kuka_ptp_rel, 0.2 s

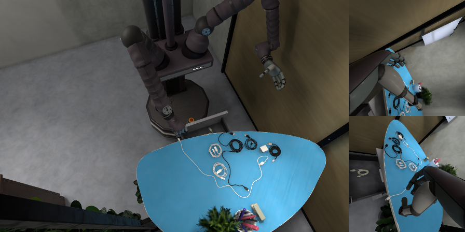R joints -14 34 -18 115 72 11 -116, 533 -153 882, 4 -10 -99, 75 67 -4, 11, tips 16 22 121, 16 62 123, 7 35 80, -9 32 70, -22 31 63. L joints 75 28 15 116 101 64 -61, 495 431 1033, 73 -68 8, -67 -69 27, 114, tips 15 24 137, 21 -109 141, 4 -109 141, -13 -110 136, -28 -111 118. Torso joints 576. Camera 1048 -274 2103, -45 10 -89, 32 95 -6

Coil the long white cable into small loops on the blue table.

R: PTP_REL {A1 10.71, A2 -1.15, A3 13.14, A4 1.31, A5 1.78, A6 -9.72, A7 -1.20}
R: GRIP(11.3)
R: SET_little({little_x 0.0, little_y 1.1, little_z 0.0})
